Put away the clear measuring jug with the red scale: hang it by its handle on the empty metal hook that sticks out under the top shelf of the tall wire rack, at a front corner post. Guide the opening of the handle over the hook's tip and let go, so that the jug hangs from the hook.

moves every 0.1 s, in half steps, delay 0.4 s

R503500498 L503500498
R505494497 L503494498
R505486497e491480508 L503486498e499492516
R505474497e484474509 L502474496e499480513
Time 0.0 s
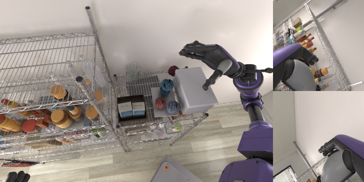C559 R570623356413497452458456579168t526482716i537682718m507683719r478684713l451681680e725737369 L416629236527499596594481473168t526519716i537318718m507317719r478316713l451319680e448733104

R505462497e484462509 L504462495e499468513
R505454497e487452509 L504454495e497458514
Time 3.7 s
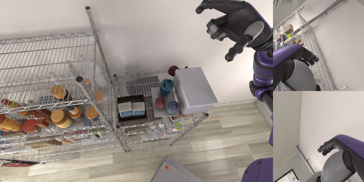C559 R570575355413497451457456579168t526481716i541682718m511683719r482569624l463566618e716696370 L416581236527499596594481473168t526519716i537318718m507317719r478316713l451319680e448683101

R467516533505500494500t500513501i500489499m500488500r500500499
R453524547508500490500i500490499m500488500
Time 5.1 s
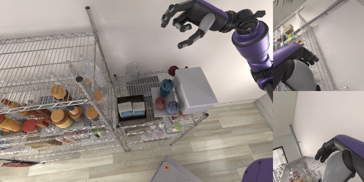C559 R538596385419534453442456569092t527516718i541632719m511636719r483570616l462568604e708673382 L416581236526499596595481474168t526519716i537318718m507317719r478316713l451319680e448683101

R445566547518508478500i501500500m500499500r500500499
R449574542520506479500t500503500i500499500m500498500
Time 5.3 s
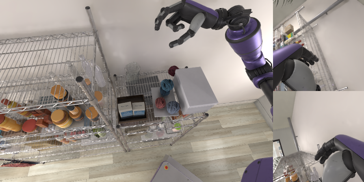C559 R531602392422544456438458566082t527523718i541631719m511632719r483570616l462568604e700671384 L416581237526499596595481474168t526519716i537318718m507317719r478316713l451319680e448683101

R455580536518506480500t501515498i500494499m500494498r500501496l501501497
R464586529518506480500t500504500i500501500m500501500r500500501l501500500
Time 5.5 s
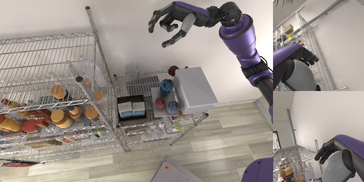C559 R525610398427554459435460564074t527530718i541630719m511630719r483570616l462568604e692669387 L416581236527499596595481474168t526519716i537318718m507317719r478316713l451319680e448683101

R472590522518506480500r500500502
R475594517518506480500r500500502
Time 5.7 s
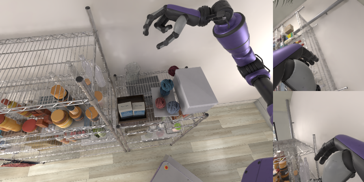C559 R519618403432563463431462562075t526529718i542629719m511630719r483570615l462568604e685667388 L416581236526499596595481474168t526519716i537318718m507317719r478316713l451319680e448683101

R475596513516504481500
R474598508516504481500
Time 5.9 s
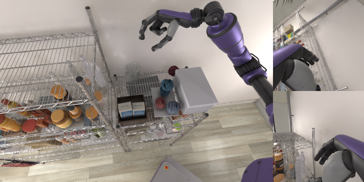C559 R515625407436569466429463560066t527535717i541627719m511627719r483571614l463568603e680666389 L416581236527499596595481474168t526519716i537318718m507317719r478316713l451319680e448683101

R473598507515504483500e441524495
R473598504513502484500e441530492
